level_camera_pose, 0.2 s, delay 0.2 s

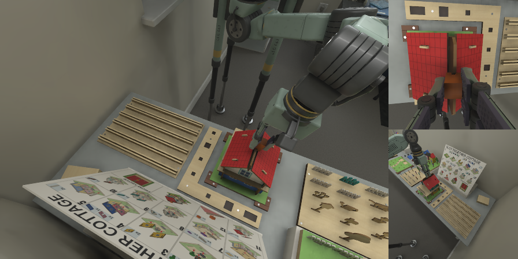R 163 405 233, -16 98 7, -89 -18 42, 19. Base. Camera 621, 0 83 55, 100 1 0
R541601308484598507411482542019 B500500500

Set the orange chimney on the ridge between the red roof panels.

R540602309499600501410499543000
